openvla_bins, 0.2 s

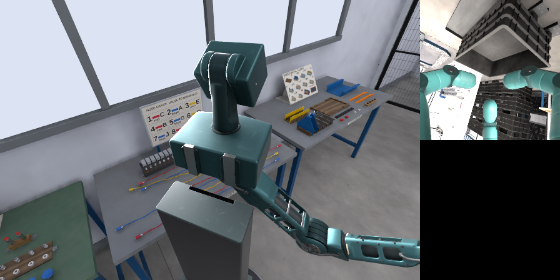R 626 497 480, 61 78 12, 65 -58 48, 38, tips 0 -27 136, 23 14 136, -23 13 136. Base. Camera 1030, -8 -78 -62

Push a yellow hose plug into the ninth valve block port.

128 128 128 128 128 128 64 128 128 128 128 128 128 128 128 128 161 128 128
